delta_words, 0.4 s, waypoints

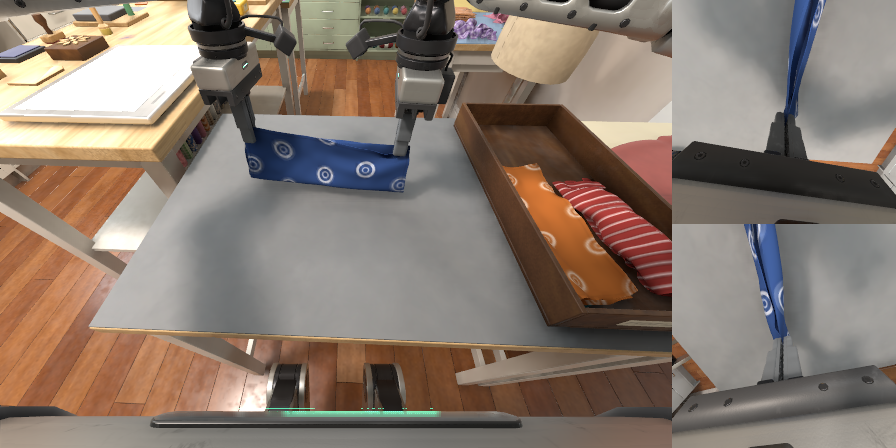R 107 240 345, -1 100 -4, 14 4 99, 2. L -152 240 383, 0 100 -3, -14 -3 -99, 2. Base. Head 0 53. Camera 354, 0 80 61, 100 0 0

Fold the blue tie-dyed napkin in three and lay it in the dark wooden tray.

R left 29 up 26 near 9 cw 6 close 2 L left 24 up 27 away 16 cw 6 close 2 B500500500
